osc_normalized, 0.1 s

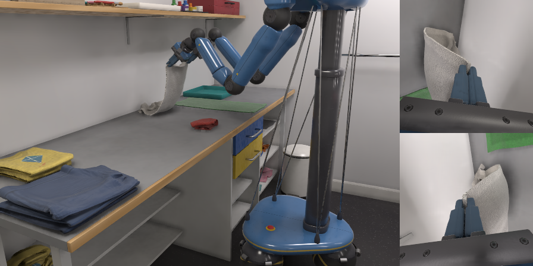R 671 -79 1093, 76 0 -64, -64 0 -76, 6. L 671 122 1093, 76 -1 -65, 65 0 76, 4. Base. Camera -333 1706 1273, 45 -85 -29, -89 -46 -2

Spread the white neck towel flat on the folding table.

[-0.021, 0.002, 0.101, 0.002, -0.075, -0.008, 0.84, -0.021, 0.003, 0.104, -0.001, -0.067, 0.000, 0.97, 0.000, 0.000, 0.000]
